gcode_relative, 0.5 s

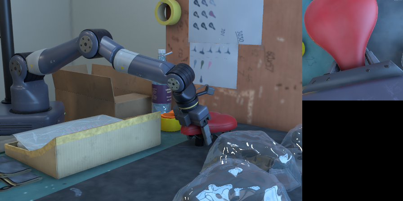R 676 -345 815, 31 25 -92, 62 -79 0, 68. Camera 461 -1511 1186, 5 98 -21, 100 -5 -1

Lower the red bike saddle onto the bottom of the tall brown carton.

G91 G1 X0.1 Y0.2 Z28.8 A0.0 B0.0 C0.0 S57.8
